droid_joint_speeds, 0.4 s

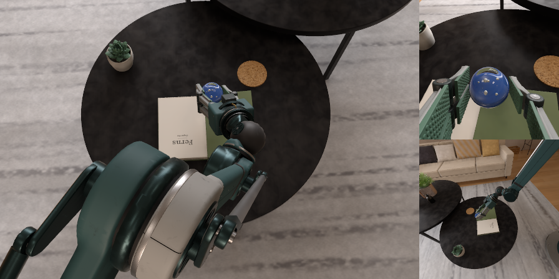R joints -12 73 157 42 61 -52, 994 391 451, 36 68 -65, 82 -56 -13, 68. Torso joints 28. Camera 566 30 1575, 26 23 -94, 67 -75 1

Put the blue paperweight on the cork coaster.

[-0.03, 0.12, -0.20, -0.36, -0.37, 0.60, 0.67, 0.000]
